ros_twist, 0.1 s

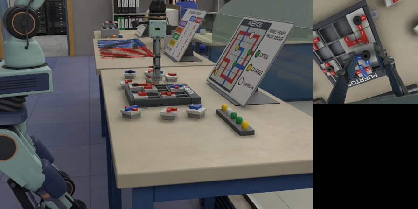R 484 -90 944, -1 1 -100, 39 92 1, 46. Base. Camera -114 -1401 1217, 40 88 -27, 91 -42 0

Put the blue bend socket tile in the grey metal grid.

twist: {linear: {x: 0.020, y: -0.118, z: -0.033}, angular: {x: 0.01, y: -0.05, z: 0.37}}
gripper: {position: 0.035}
cmd_vel: {linear: {x: 0.000, y: 0.000}, angular: {z: 0.00}}
